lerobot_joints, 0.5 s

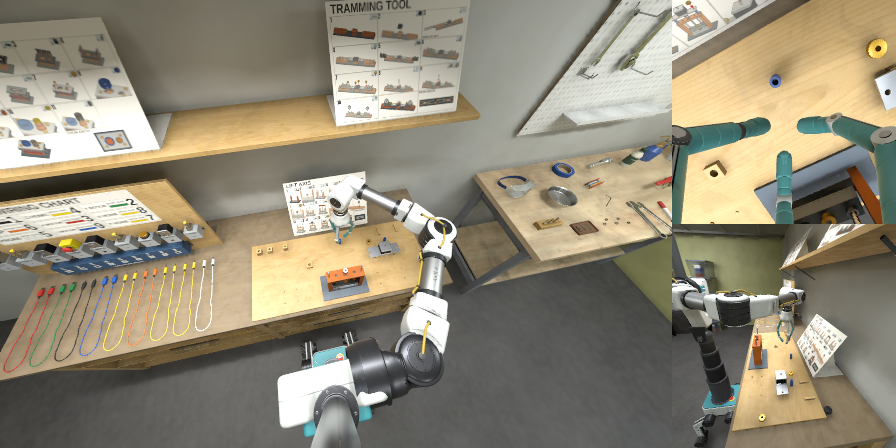R joints 85 39 -85 85 -94 92 14, 560 -149 154, -2 0 -100, -85 -53 2, 29, tips 0 -21 200, 18 10 199, -18 11 199. Torso joints 435. Base. Camera 51 -23 1087, 53 -11 -84, -21 -98 0
{"j1.pos": 85.5, "j2.pos": 39.5, "j3.pos": -85.2, "j4.pos": 85.5, "j5.pos": -93.6, "j6.pos": 92.4, "j7.pos": 13.8, "grip.pos": 17, "thumb_x.pos": 0.0, "thumb_y.pos": -21.3, "thumb_z.pos": 199.7, "index_x.pos": 18.1, "index_y.pos": 10.2, "index_z.pos": 199.2, "middle_x.pos": -18.2, "middle_y.pos": 10.9, "middle_z.pos": 199.1, "t1.pos": 435.3, "forward.pos": 0.0, "left.pos": 0.0, "turn_left.pos": 0.0}

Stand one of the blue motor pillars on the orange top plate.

{"j1.pos": 81.7, "j2.pos": 36.8, "j3.pos": -86.4, "j4.pos": 77.2, "j5.pos": -96.9, "j6.pos": 87.2, "j7.pos": 13.6, "grip.pos": 17, "thumb_x.pos": 0.0, "thumb_y.pos": -21.3, "thumb_z.pos": 199.8, "index_x.pos": 17.9, "index_y.pos": 9.5, "index_z.pos": 199.1, "middle_x.pos": -18.1, "middle_y.pos": 10.8, "middle_z.pos": 199.0, "t1.pos": 435.2, "forward.pos": 0.1, "left.pos": -0.2, "turn_left.pos": 0.0}
